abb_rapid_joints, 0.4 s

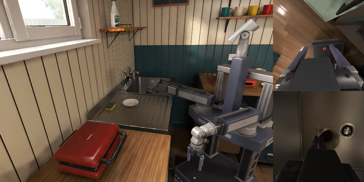R joints 77 96 109 8 -84 -30, 225 -779 735, 17 -8 -98, -73 -68 -7, 6. L joints -7 5 14 0 -90 7, 466 118 732, 0 0 -100, 0 -100 0, 80. Torso joints 481. Camera 1139 614 1564, -45 -81 -38, -87 49 -4
T_ROB_R: MoveAbsJ [77.1,96.5,108.7,8.3,-83.6,-30.3], vmax, fine, tool0;
T_ROB_R: g_MoveTo 5.6;
T_ROB_L: MoveAbsJ [-7.1,5.1,14.4,-0.1,-90.0,7.1], vmax, fine, tool0;
T_ROB_L: g_MoveTo 80.0;
Set_torso [480.8];

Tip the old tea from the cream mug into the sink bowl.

T_ROB_R: MoveAbsJ [81.8,113.6,125.7,20.9,-90.2,-27.3], vmax, fine, tool0;
T_ROB_R: g_MoveTo 0.0;
